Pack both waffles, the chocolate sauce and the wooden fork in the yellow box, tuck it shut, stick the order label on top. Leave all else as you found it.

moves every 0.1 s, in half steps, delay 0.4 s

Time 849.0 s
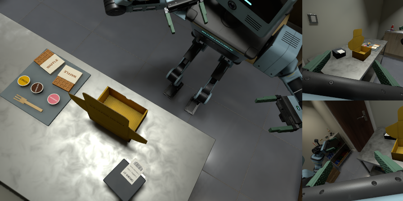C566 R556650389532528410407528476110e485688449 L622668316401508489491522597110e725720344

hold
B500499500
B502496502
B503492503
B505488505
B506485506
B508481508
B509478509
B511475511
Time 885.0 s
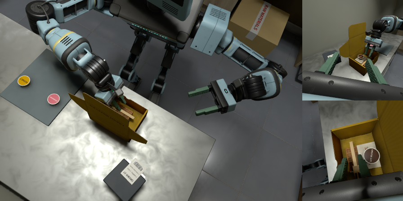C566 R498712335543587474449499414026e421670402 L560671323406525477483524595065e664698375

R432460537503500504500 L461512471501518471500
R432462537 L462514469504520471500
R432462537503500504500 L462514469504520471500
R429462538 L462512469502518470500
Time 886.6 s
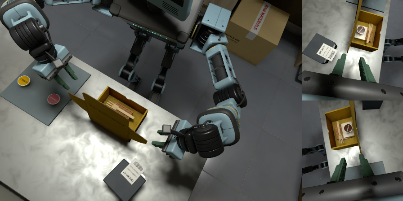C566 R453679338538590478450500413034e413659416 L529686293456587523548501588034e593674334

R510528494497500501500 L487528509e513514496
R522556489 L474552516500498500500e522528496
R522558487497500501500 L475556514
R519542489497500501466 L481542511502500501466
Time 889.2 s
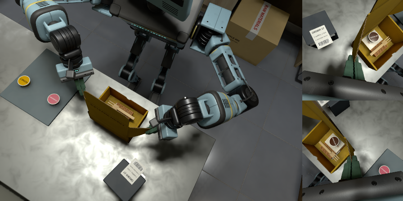C566 R464691337513589457405498467001e411656421 L524700307453588489481502598001e616684336

R516500499500538500500 L487502520502464501500
R516500499497538501500e526490475 L487502520502462501500
R515502497497536501500e524502470 L486502518502462501500
R515500497500536500500 L485500517502462501500
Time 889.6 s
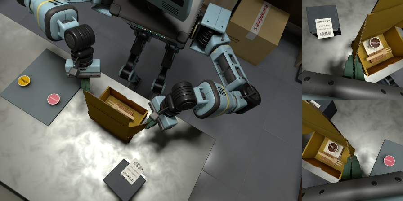C566 R467691338500589454400499497001e414654417 L522700311458587476453502588001e616683336

R515500497500538500500 L483500516502462501500
R514500494499538502500 L483502516502464501500
R513500493497538501500 L481502515501464503500
R513502493497534501500 L482502513501466503500e462484496
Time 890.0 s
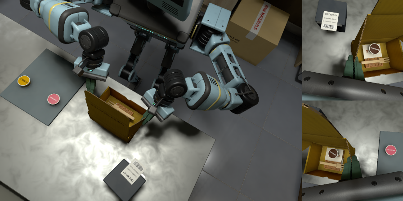C566 R470692337488589455403500526001e420652412 L520700315466587464430501571001e611680335

R511504501494520504500 L490506511495478504500e485488499
R511508510485506508500 L502512510487492509500e511506501
R512514520477500515500 L508520511478500513500
R513518522470498519500e496514495 L510526512471502517500
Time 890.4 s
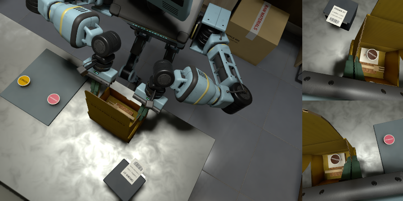C566 R473692336475588459415500552001e428649406 L516700319475586456413500549001e602677334

R513522522468498519500e498520490 L510530512469502518500
R511524522468496519500 L508530511467504517500
R510524521469496522500 L509530509467504517500
R510522521472496519521 L508528506470504514500
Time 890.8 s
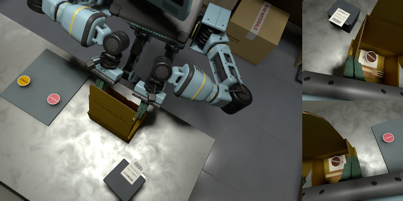C566 R476694339468580449416501555001e428648407 L516703321470577444411499546001e605679334

R507514513483498512500 L504518505482502509500
hold
hold
R498496504500498500500
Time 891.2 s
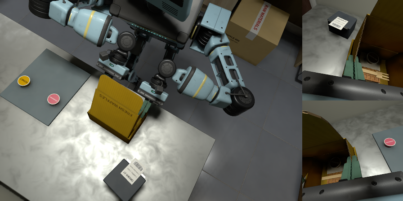C566 R478699344458559431415501552001e429651404 L518709323459556428413498549001e612687335

R506472519500494496500
R508450533502490492500
R497462528503482486500
R484484514502476479500 L500500500498500499500
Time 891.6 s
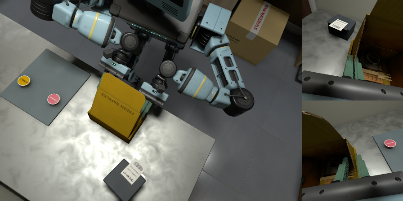C566 R479700345457554427414501551022e431651403 L519711323457551425413499549001e614690336

R475496505501474476500e412554558
R475496505503472477500e416562563 L498500499
R477496506503472477500
R477494506501472476500
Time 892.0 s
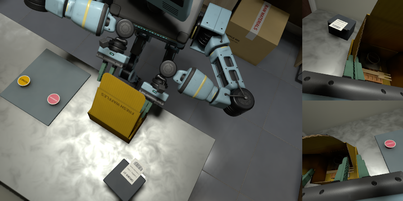C566 R478693351473558423409510540022e420651413 L519711323457551425413499549001e614690336

R479494505501472476500
R481494502503472477540
R486494497503472477540
R488494496501472476540
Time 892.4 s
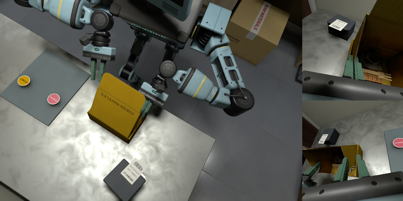C566 R473692352497561421406525523022e407660424 L519711323457551425413499549001e614690336

R492492494501472476540
R494492490503472477540
R496492487503472477527
R499492484501472476500e495522504
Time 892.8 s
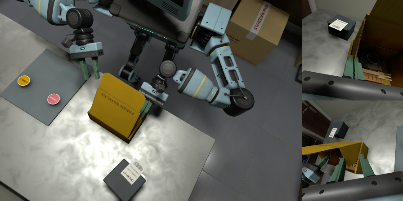C566 R469690352528560425410543501050e396672441 L519711323457551425413499549001e614690336

R500492482501472476500
R503490481501472476500
R505492482501472476500
R503490481501472476500
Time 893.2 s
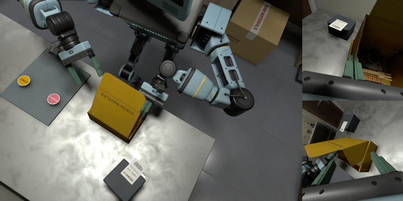C566 R468688350550555433419557486091e395676445 L519711323457551425413499549001e614690336

R503488481501472476500
R503488481500472478500
R503488481500472478500
R500488482501472476500
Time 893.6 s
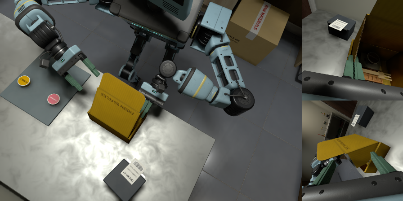C566 R468686345572544446435571471091e395683441 L519711323457551425413499549001e614690336

R500488482503472477500
R499490484502474479500
R500492491500484487500
hold
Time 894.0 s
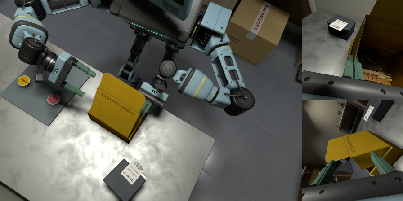C566 R468683341588530464456580460091e398690432 L519711323457551425413499549001e614690336

hold
hold
R531504482503500499500
R565506466504500497500e523496460
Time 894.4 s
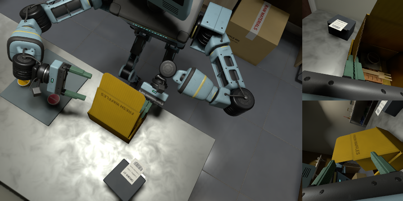C566 R468681338596518478474585455091e404695422 L518711323457551425413499549001e614690336

R578504461504498497500
R571504467
R547508490490500506500
R524516514478500513497
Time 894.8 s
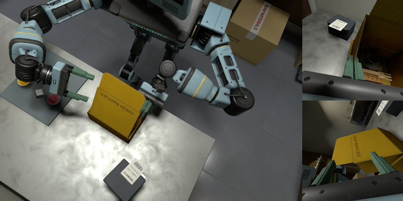C566 R473682336596518478474586456091e405696421 L518711324457551425413499549001e614690336

R510514521469500516500
R504512513469500516495
R504512509469500516500
R505512507470500519495
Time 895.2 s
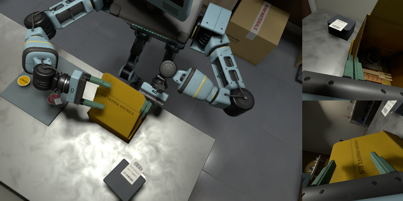C566 R486683331596519478472583452091e410695412 L519711323457551425413499549001e614690336

R504512506470500519500
R502514505469498518493
R501516503469498518500
R500516500470500519492
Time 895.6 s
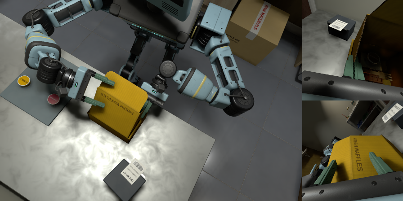C566 R487686334593525473463566435080e408696416 L518711323457550425413499549001e614690336

R500514500470500519500
R498514499469500516490
R497514496469500516500
R497514496470500519490e493494510
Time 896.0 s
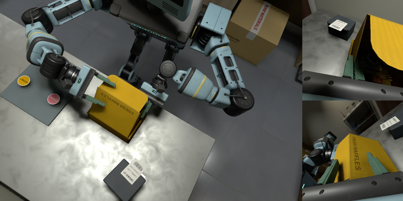C566 R487688335589531466456543422066e406696418 L519711323457550425413499549001e614690336

R496514494470500519500
R496512494474498516497
R496508494484500510500
hold
